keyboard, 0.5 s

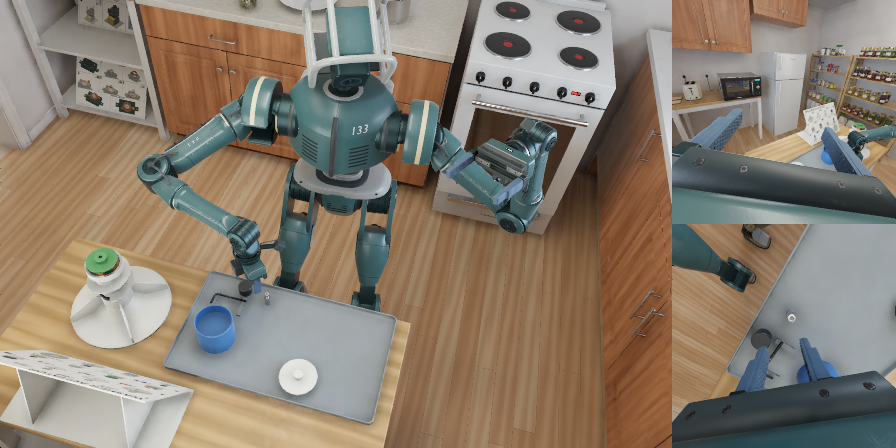R -172 1290 898, 3 100 3, 52 1 -85, 44. L 314 816 820, -75 7 -65, -64 17 75, 110. Base. Camera 1394, 3 76 65, 100 -4 0

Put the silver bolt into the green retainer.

R> d31 f13 s1 k1 q6 j1
